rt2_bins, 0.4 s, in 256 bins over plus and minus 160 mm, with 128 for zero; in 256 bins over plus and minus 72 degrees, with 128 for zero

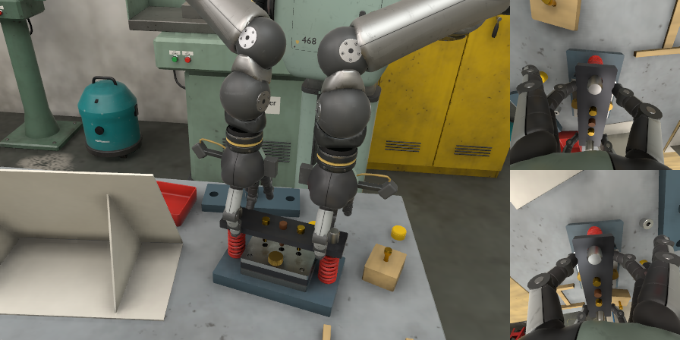R 596 -47 118, 0 -1 -100, -100 1 0, 49, tips 0 -35 145, 23 89 140, 0 33 147, -23 84 143. L 597 103 118, 0 0 -100, 100 -1 0, 49, tips 0 34 145, 23 -87 141, 0 -33 147, -23 -90 139. Base. Camera 1183 178 610, -80 -28 -53, -34 94 2

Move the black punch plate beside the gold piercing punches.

0 122 132 166 128 128 129 184 128 128 128 128 127 129 128 128 128 128 128 128 120 133 167 128 128 130 184 128 128 128 128 128 128 128 128 128 128 128 128 128 128 128
